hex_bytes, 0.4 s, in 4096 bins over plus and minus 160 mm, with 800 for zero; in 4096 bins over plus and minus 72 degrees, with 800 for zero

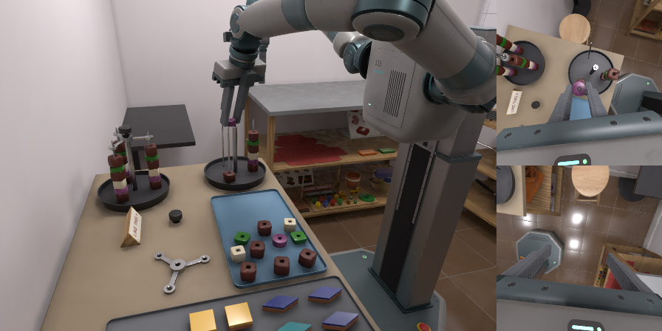R 36 260 1333, 0 100 0, -25 0 97, 128. L -47 282 856, -19 95 25, 79 0 62, 31. Base. Camera 496, 0 44 90, 100 -1 0

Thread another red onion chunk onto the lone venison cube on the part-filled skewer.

7FE7FA7FC80080080000081880C80A803805803CB2800800800
